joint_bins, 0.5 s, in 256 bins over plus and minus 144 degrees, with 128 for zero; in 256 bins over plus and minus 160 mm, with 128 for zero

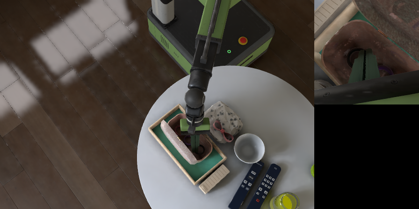R joints 54 96 11 -58 -20, 529 -579 41, 44 -33 -83, -60 -80 0, 2. Torso joints 305. Camera 744 -854 1616, -28 17 -95, 63 78 -5

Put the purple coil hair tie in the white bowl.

128 90 138 143 122 0 128
